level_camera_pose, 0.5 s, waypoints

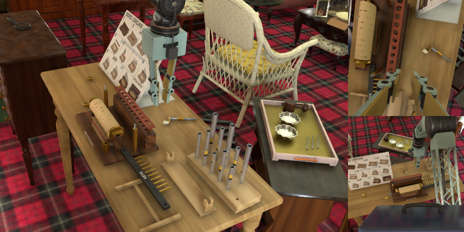R 0 675 1087, -1 100 1, 86 0 50, 28. Camera 1648, 4 57 82, 100 -7 0
R500669522499600501586500550028

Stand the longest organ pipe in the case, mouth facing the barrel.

R539657494500600500586500551028
